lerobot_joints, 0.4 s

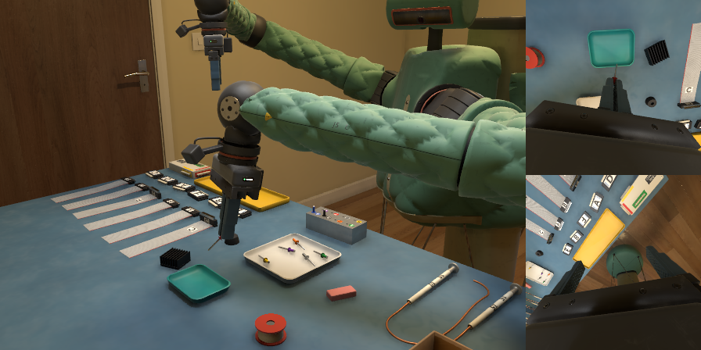R joints 115 28 -86 106 -65 98 -99, 641 20 277, 0 0 -100, 0 -100 0, 110. L joints 131 85 -121 121 88 -90 55, 616 537 88, 19 7 -98, 35 -94 0, 4. Torso joints 445. Camera 586 1267 417, -5 -95 -30, -100 6 -3
{"right_j1.pos": 114.9, "right_j2.pos": 28.0, "right_j3.pos": -86.4, "right_j4.pos": 106.0, "right_j5.pos": -64.8, "right_j6.pos": 98.0, "right_j7.pos": -99.5, "right_grip.pos": 100, "left_j1.pos": 131.2, "left_j2.pos": 84.6, "left_j3.pos": -121.1, "left_j4.pos": 120.8, "left_j5.pos": 88.3, "left_j6.pos": -90.0, "left_j7.pos": 55.3, "left_grip.pos": 3, "t1.pos": 444.5}

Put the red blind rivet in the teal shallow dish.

{"right_j1.pos": 114.8, "right_j2.pos": 28.0, "right_j3.pos": -86.4, "right_j4.pos": 106.0, "right_j5.pos": -64.8, "right_j6.pos": 98.0, "right_j7.pos": -99.5, "right_grip.pos": 100, "left_j1.pos": 127.7, "left_j2.pos": 86.3, "left_j3.pos": -121.8, "left_j4.pos": 120.5, "left_j5.pos": 76.8, "left_j6.pos": -80.9, "left_j7.pos": 54.3, "left_grip.pos": 0, "t1.pos": 444.6}
